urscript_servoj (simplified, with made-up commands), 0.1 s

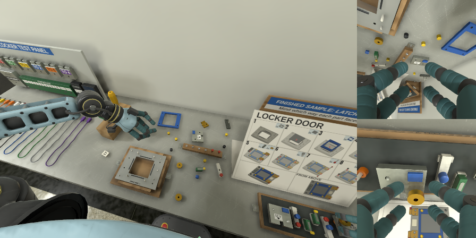R joints 46 120 -88 123 87 -30 -88, 280 -494 67, 29 2 -96, -7 100 0, 30, tips 18 -23 131, 19 23 131, -19 23 131, -19 -23 131. L joints 68 89 -83 129 -80 42 58, 407 209 161, 29 -57 -77, 89 46 0, 21, tips 19 18 131, 19 -19 131, -19 -18 131, -19 18 131. Torso joints 768. Base. Camera 124 19 613, 61 16 -77, 25 -97 0
right: servoj([0.8040, 2.0910, -1.5428, 2.1524, 1.5113, -0.5321, -1.5404])
right: rq_move(186)
right: set_thumb([0.018, -0.023, 0.131])
right: set_index([0.019, 0.023, 0.131])
right: set_middle([-0.019, 0.023, 0.131])
right: set_ring([-0.019, -0.023, 0.131])
left: servoj([1.1839, 1.5567, -1.4541, 2.2600, -1.3960, 0.7376, 1.0146])
left: rq_move(208)
left: set_thumb([0.019, 0.018, 0.131])
left: set_index([0.019, -0.019, 0.131])
left: set_middle([-0.019, -0.018, 0.131])
left: set_ring([-0.019, 0.018, 0.131])
set_torso([0.768])
set_base([0.000, 0.000, 0.0000])

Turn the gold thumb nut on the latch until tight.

right: servoj([0.8172, 2.0095, -1.5020, 2.0380, 1.5862, -0.5851, -1.6045])
right: rq_move(189)
right: set_thumb([0.019, -0.022, 0.131])
right: set_index([0.019, 0.022, 0.131])
left: servoj([1.1844, 1.5516, -1.4539, 2.2551, -1.3964, 0.7391, 1.0155])
set_base([0.000, 0.000, 0.0002])
